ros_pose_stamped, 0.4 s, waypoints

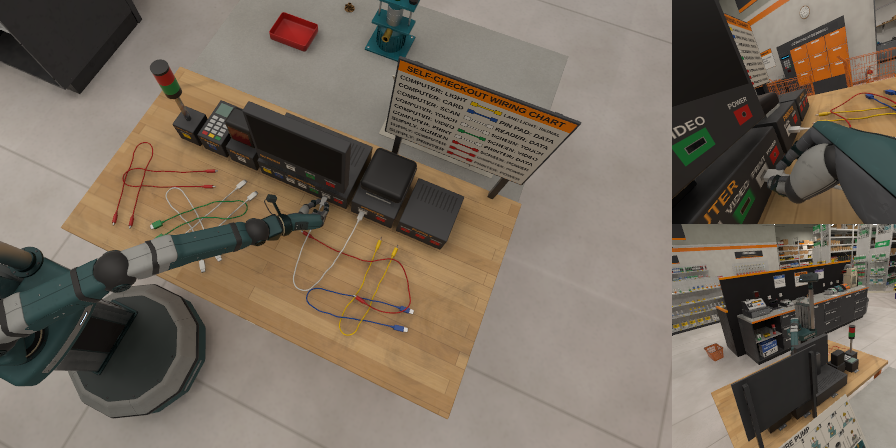R 611 697 896, 0 86 -50, 100 1 1, 2, tips 16 35 124, 15 60 126, 7 45 63. Base. Camera 864 254 2088, -14 32 -94, 91 41 0
pose: {position: {x: 0.6115, y: 0.6968, z: 0.8965}, orientation: {x: -0.608, y: -0.618, z: -0.354, w: 0.351}}
gripper: {position: 0.0023}
thumb: {thumb_x: 0.0163, thumb_y: 0.0351, thumb_z: 0.1242}
index: {index_x: 0.0154, index_y: 0.0603, index_z: 0.1263}
middle: {middle_x: 0.0066, middle_y: 0.0446, middle_z: 0.0627}
base: {forward: 0.0000, left: 0.0000, turn_left: 0.000}

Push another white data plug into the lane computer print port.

pose: {position: {x: 0.6094, y: 0.7016, z: 0.8953}, orientation: {x: -0.612, y: -0.615, z: -0.355, w: 0.348}}
gripper: {position: 0.0000}
thumb: {thumb_x: 0.0189, thumb_y: 0.0508, thumb_z: 0.1191}
index: {index_x: 0.0184, index_y: 0.0421, index_z: 0.1196}
middle: {middle_x: 0.0064, middle_y: 0.0446, middle_z: 0.0636}
